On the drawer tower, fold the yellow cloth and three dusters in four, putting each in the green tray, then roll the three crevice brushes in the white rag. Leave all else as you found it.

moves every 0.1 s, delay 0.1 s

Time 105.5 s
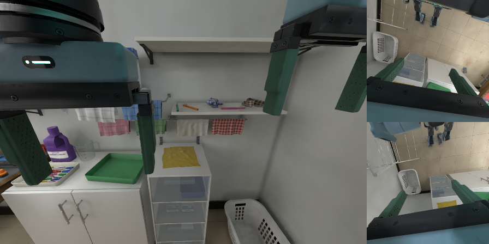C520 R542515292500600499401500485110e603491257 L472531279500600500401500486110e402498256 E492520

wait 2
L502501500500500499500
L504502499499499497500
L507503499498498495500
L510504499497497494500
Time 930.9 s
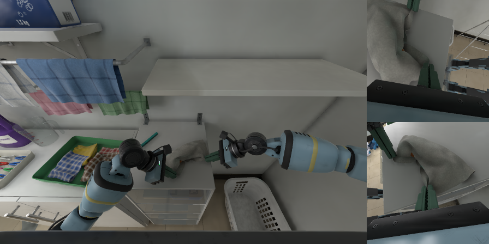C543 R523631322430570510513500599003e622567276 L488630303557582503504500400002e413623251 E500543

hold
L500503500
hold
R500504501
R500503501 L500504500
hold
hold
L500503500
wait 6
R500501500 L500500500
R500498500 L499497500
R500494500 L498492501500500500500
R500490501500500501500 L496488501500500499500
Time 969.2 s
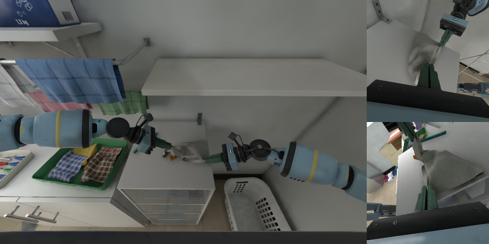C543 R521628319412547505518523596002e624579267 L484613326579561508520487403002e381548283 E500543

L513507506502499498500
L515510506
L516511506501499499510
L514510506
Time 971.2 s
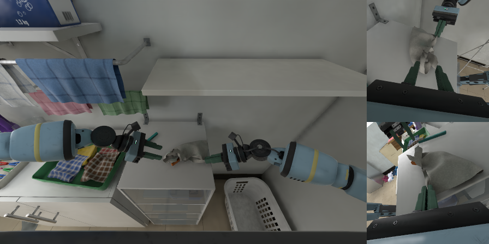C543 R521628319412547505518523596002e624579267 L474616319581558508511499401039e371553273 E500543

hold
hold
hold
Le500504499
Le498512496
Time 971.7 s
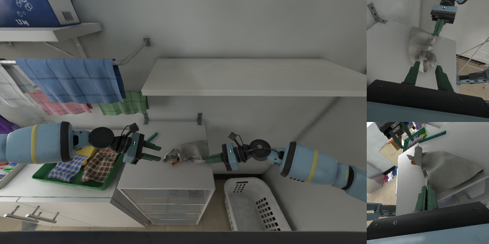C543 R521628319412547505518523596002e624579267 L473616318581558508510500401039e370554272 E500543

Le497518494
R500500500 Le497521493
Le498521493
Le499521493
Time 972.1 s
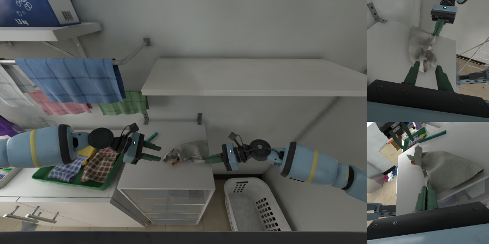C543 R521628319412547505518523596002e624579267 L473615318581559508510500401039e369560270 E500543

L500500499499500500500e501522493
Le501522492
Le502522492
L501501500e503523493
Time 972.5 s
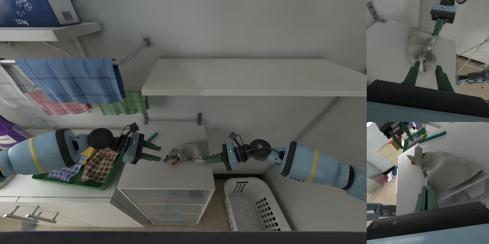C543 R521628319412547505518523596002e624579267 L473615318581559508510500401039e369569266 E500543

Le504523493
L501501499500501500500e505524492
Le506524492
Le507525491
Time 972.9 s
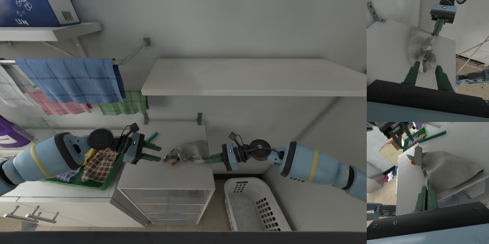C543 R521628319412547505518523596002e624579267 L473615318580559508510500400039e371579263 E500543

Le509526491
Le510526491
L501501499e513527491
L501500499e515528491
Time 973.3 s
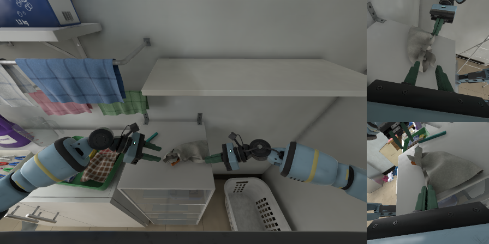C543 R521628319412547505518523596002e624579267 L473616318580559508510500400039e375590259 E500543

Le518528491
Le520528491
L501500500e523527492
Le525528492
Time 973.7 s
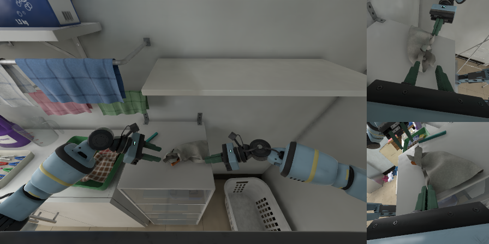C543 R521628319412547505518523596002e624579267 L473615318580559508510500401039e382602256 E500543

L501501499e528527492
L501500499500501500500e531526493
Le530521494
hold
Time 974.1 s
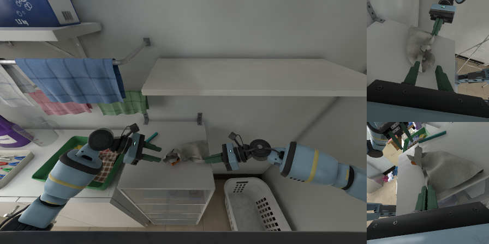C543 R521628319412547505518523596002e624579267 L473615318581559508510500400039e394614252 E500543

hold
L500501500
hold
hold
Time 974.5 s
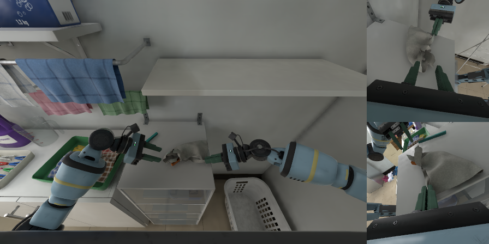C543 R521628319412547505518523596002e624579267 L473616318580559508510500400039e398616252 E500543

L500500496500497499500
L500501491500494499500
L500502486501492498500
L500503484501490498497e499511470
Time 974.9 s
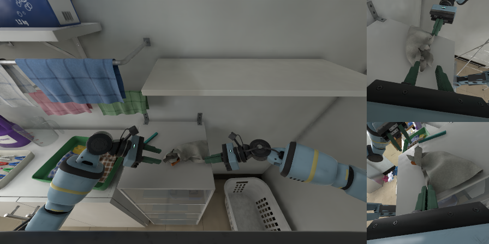C543 R521628319412547505518523596002e624579267 L473616315580558513515500401039e397617249 E500543

L500505484500488497500
L501506485500487497500
L500507488501487497500
L500507491501487497500
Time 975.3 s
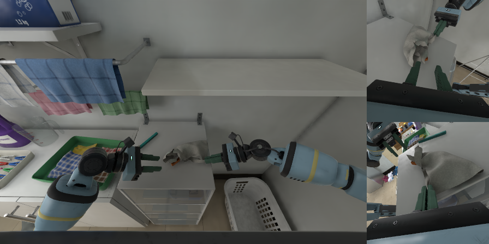C543 R521628319412547505518523596002e624579267 L473618309579555528533500406036e397622235 E500543

L500508494501487497500
L501509497501487497497
L504510500501487498500
L508511503501486498500
